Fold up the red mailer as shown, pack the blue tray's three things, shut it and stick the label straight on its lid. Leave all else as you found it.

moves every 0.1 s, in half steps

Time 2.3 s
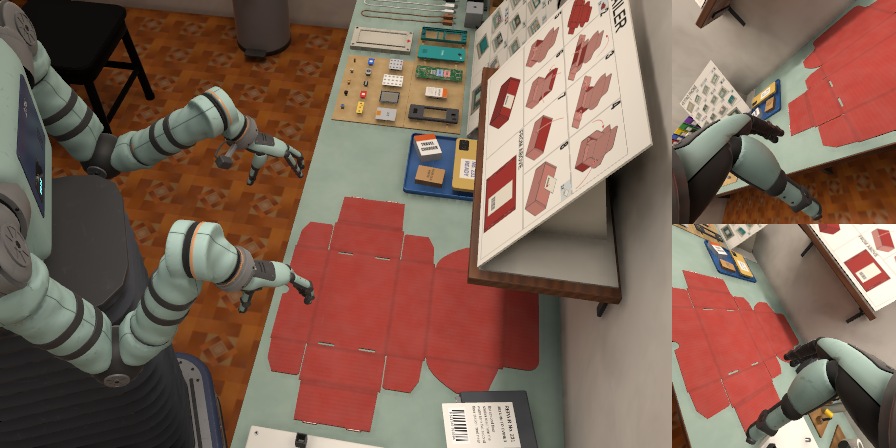C550 R478728404500600500597500524081t513490603i518589604m503590605e415744389 L472751493500600500403500476081t513510603i518411604m503410605e387744501

R497496501 L498498499
B499503495
R498498499 L497496501 B495510483
B491519468
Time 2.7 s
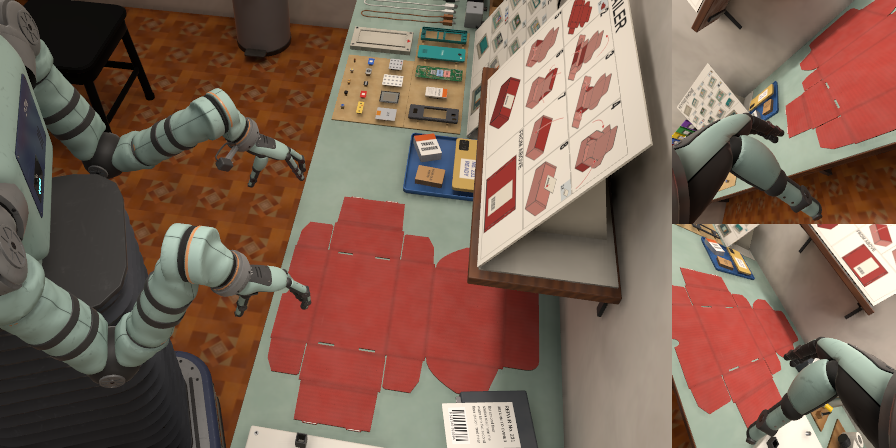C550 R476729402499600500598500521081t513490603i518589604m503590605e413744390 L473751491499600500402499479081t513510603i518411604m503410605e387744502

B488527454
B485534443
B483539435
B482541432
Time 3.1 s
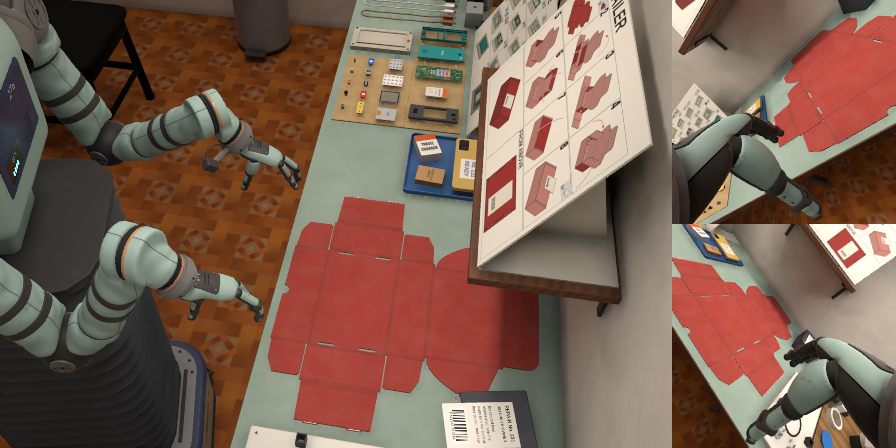C550 R456728398500600500600500503081t513490603i518589604m503590605e395744396 L470751486500600500400500497081t513510603i518411604m503410605e388744511

B483540433
B485536439
B487530448
B489523461
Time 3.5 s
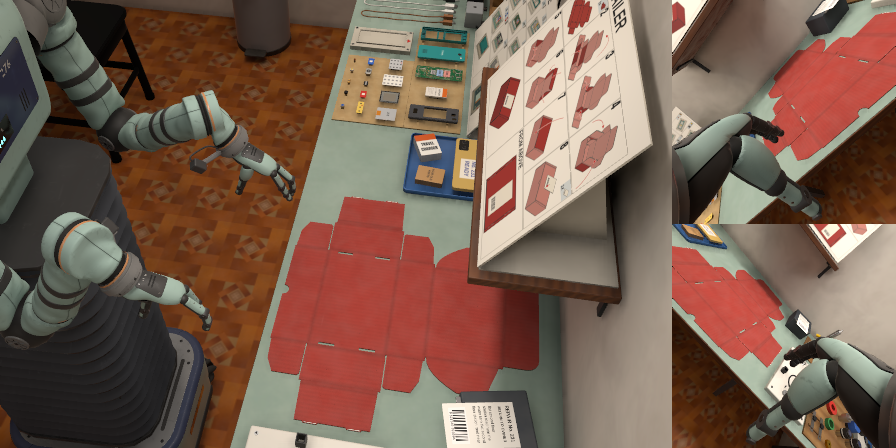C550 R439728397500600500599500485081t513490603i518589604m503590605e377744405 L467751481500600500401500514081t513510603i518411604m503410605e392744520

B493514477
hold
hold
hold
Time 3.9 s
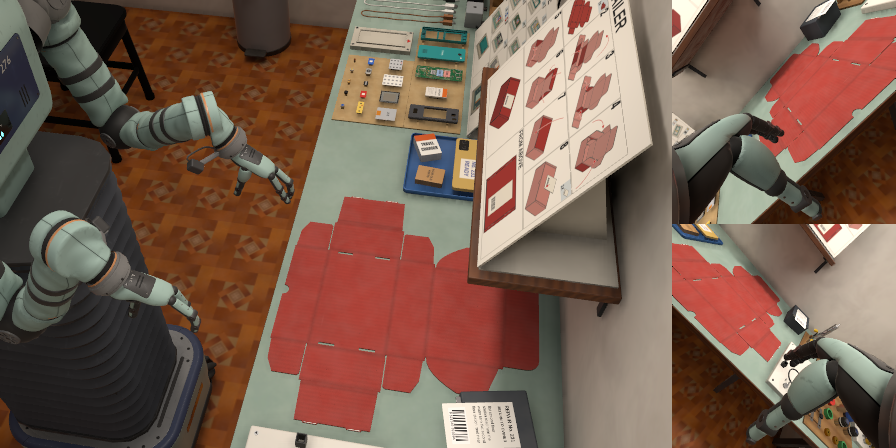C550 R436729396500600500599500483081t513490603i518589604m503590605e373744408 L467751480500600500401500517081t513510603i518411604m503410605e393744522

hold
hold
hold
hold
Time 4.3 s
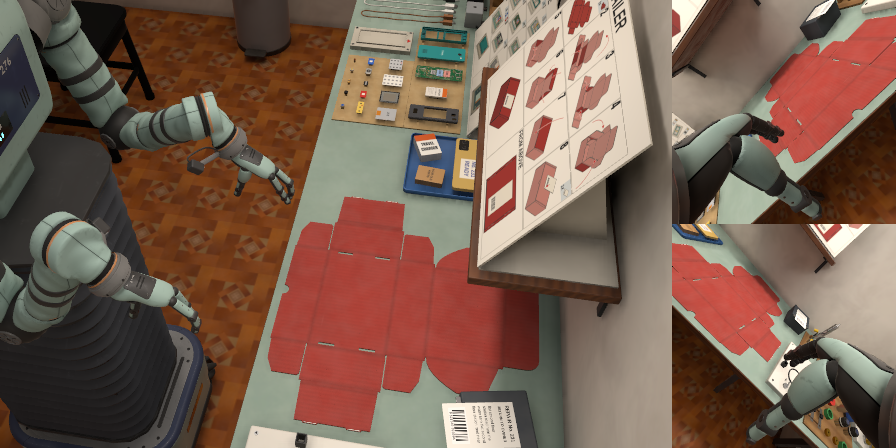C550 R436728397500600500599500483081t513490603i518589604m503590605e373744408 L467751480500600500401500517081t513510603i518411604m503410605e392744522

hold
hold
L529472506500500496500e542486524
L559444512498500490500e584468548
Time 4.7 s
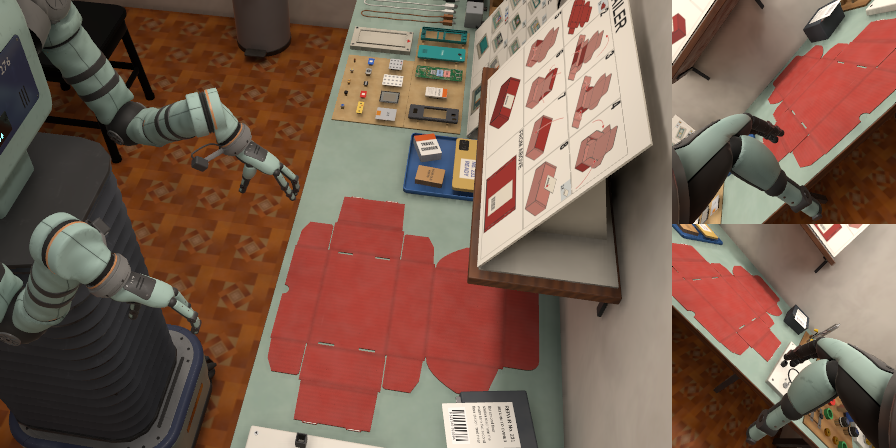C550 R436728396500600500599500483081t513490603i518589604m503590605e373744408 L471747481502600500401502517081t513510603i518411604m503410605e396743524

L572436517497500489500e597454557
L572436517497500489500e588450548
L570434516498502490500e570454525
L569434515499502488500
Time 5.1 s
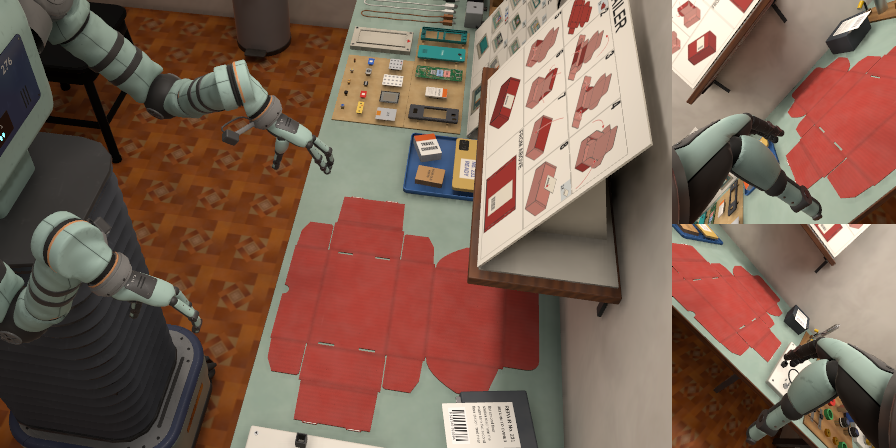C550 R436728397500600500599500483081t513490603i518589604m503590605e373744408 L488733484509600498402509518081t513510603i518411604m503410605e415732533

L569434515497500487500
L570434513497500487500
L569436515497500487500
L570436516497500487500
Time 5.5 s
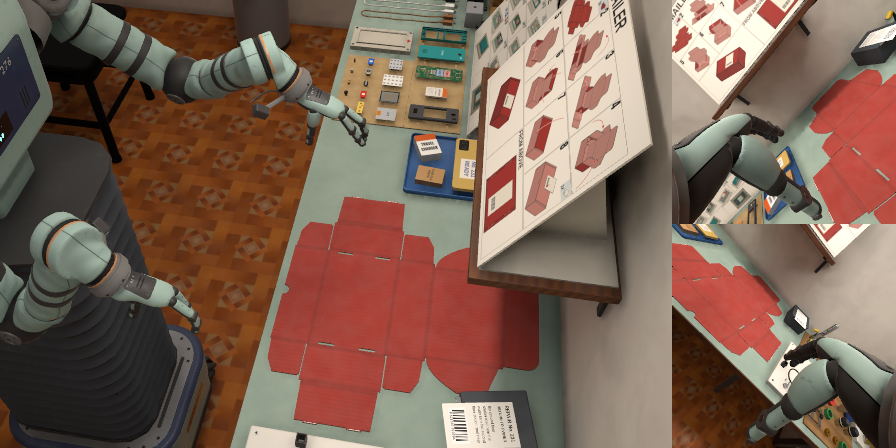C550 R436728396500600500599500483081t513490603i518589604m503590605e373744408 L504720487518598497403518517081t513510603i518411604m503410605e426722533

L570436516497500487500
L563440512498500490500
L538460509499500493500
hold
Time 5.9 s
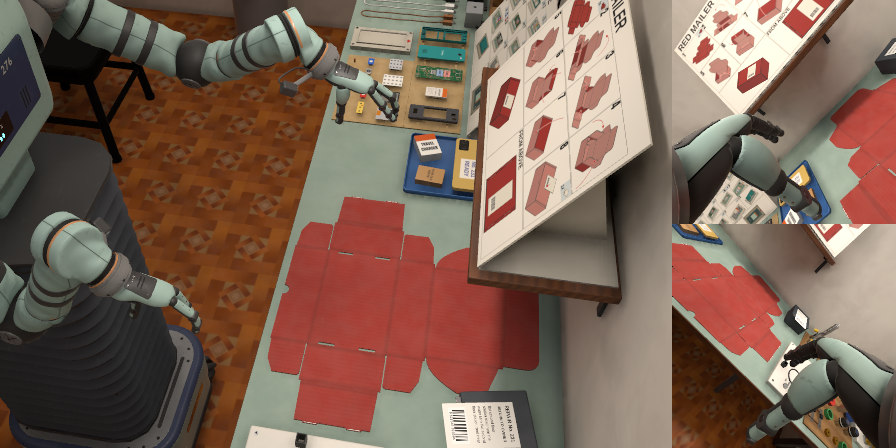C550 R436729397500600500599500483081t513490603i518589604m503590605e373744408 L516710489523597496404524517081t513510603i518411604m503410605e434712533

hold
hold
hold
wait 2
L496496500
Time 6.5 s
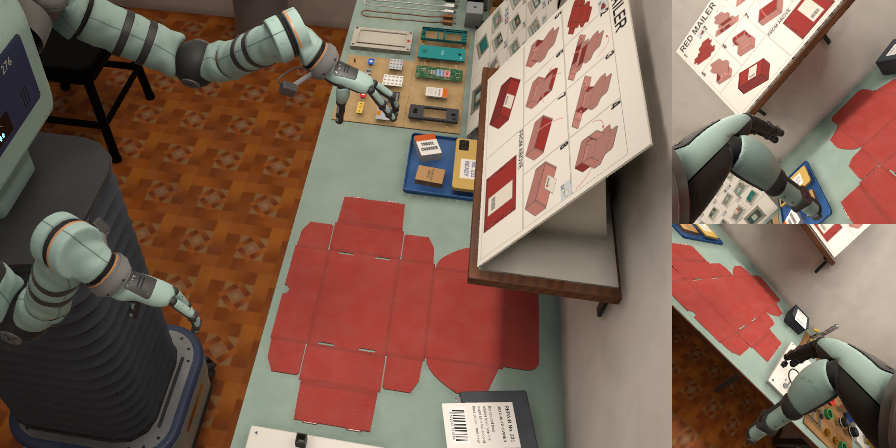C550 R436729397500600500599500483081t513490603i518589604m503590605e373744409 L516710489524597496405524517081t513510603i518411604m503410605e434713533

hold
hold
hold
R497500501 L498500499
R497512501e495514466 L498512499e502516496
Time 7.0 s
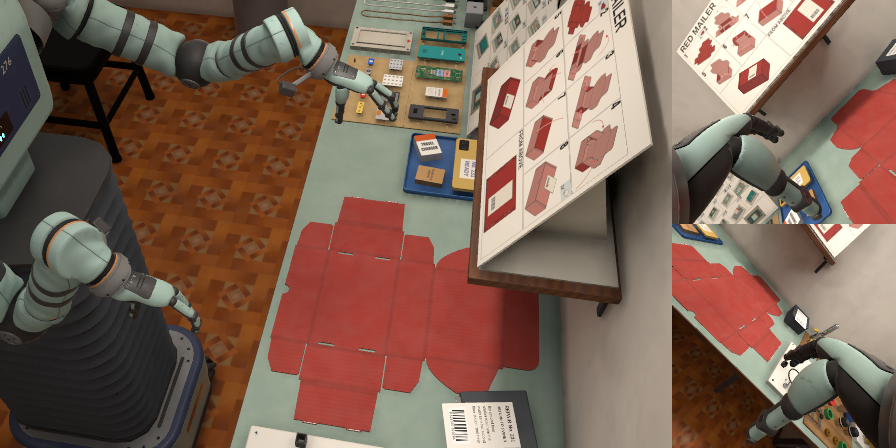C550 R436729397500600500599500483081t513490603i518589604m503590605e372744408 L516710489524597496405524517081t513510603i518411604m503410605e434713533

R498526499e494530445 L497528501e503536490
R499540497e495540444 L500540500e503554486
R501548498e490540441 L501548498500500500500e502558483
R500550500502500501500e488540444 L500550500e502558488
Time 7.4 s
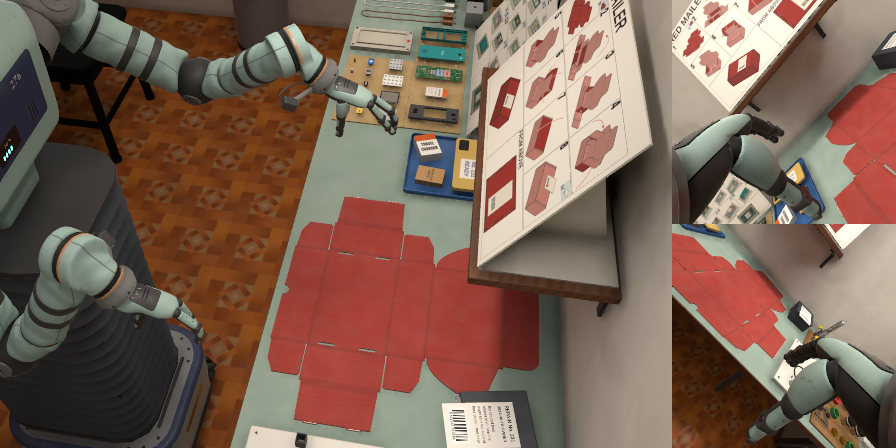C550 R437738396500600500599500483081t513490603i518589604m503590605e370752395 L516719489523597496404524517081t513510603i518411604m503410605e433723531

R497544501e497538458 L497542501e504554488
R497540501500500500500e500538466 L496540503500500500500e506554488
R497538501e503536468 L497538501e506552488
R497536501e504534466 L497536501e506550488
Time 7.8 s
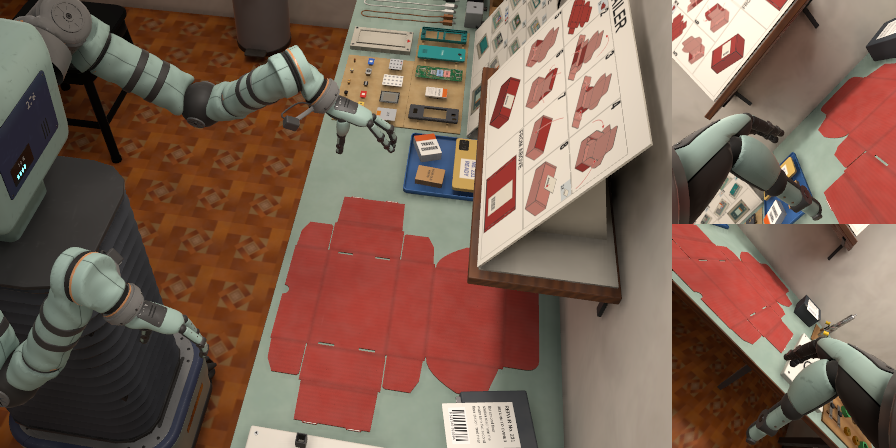C550 R436748396499600500599501483081t513490603i518589604m503590605e369760387 L516730489523597496404524517081t513510603i518411604m503410605e434736528

R499534502e506532467 L497534501e509550487
R500536500e508536475 L497534501e507550486
R500546500501500503500e506542488 L497534501e508552484
R503552499502500505500e506546496 L497534501e508552480
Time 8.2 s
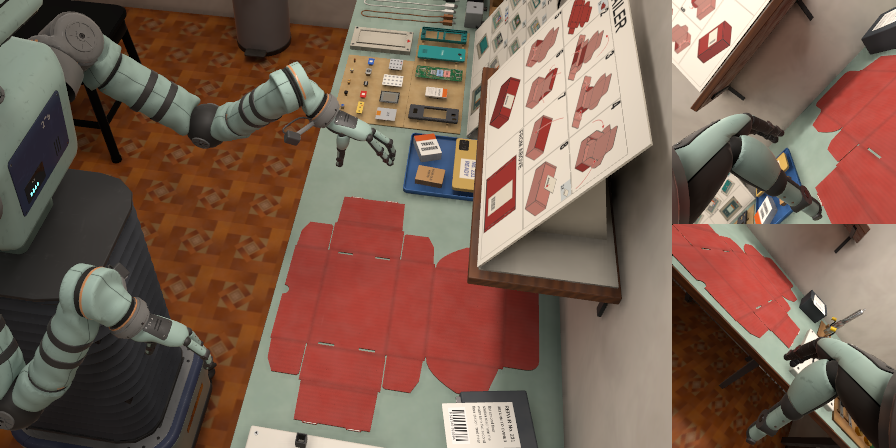C550 R437758396498600500598502483081t513490603i518589604m503590605e370768382 L516738489523597496404524517081t513510603i518411604m503410605e435748525

R502550501502500505500e509544496 L497528501e510550476
R500536500e516538486 L496516500e512544472
R500516500499500502500e514522489 L496502500e508526475
L497494501e501506485
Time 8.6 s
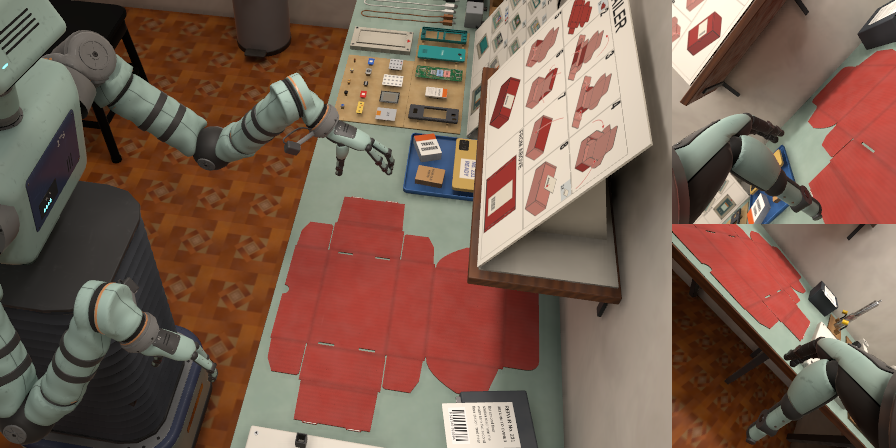C550 R437767396495600501598505483081t513490603i518589604m503590605e372776380 L516743489523597495404524517081t513510603i518411604m503410605e437757520

L496492503501500498500
hold
hold
R541498499500500496500t500501501i500499501m500498500e525488486 L526532498t500499500i500501500m500502500e505496525
